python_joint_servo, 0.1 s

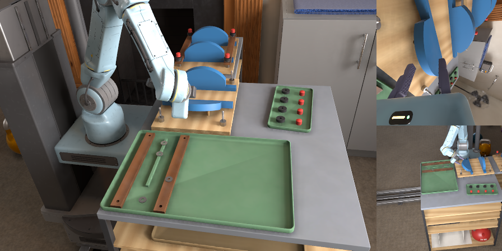R joints 9 18 -28 121 13 105 -93, 397 -58 101, -1 79 -62, -1 62 79, 50. Torso joints 239. Base. Camera 638 -971 654, -21 79 -58, 98 21 -6
arm.servo_j([0.152, 0.310, -0.481, 2.109, 0.228, 1.827, -1.628])
arm.gripper.move(0.050)
torso.move(0.239)
base.move(0.000, 0.000, 0.000)

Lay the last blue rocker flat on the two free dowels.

arm.servo_j([0.147, 0.316, -0.479, 2.111, 0.233, 1.819, -1.625])
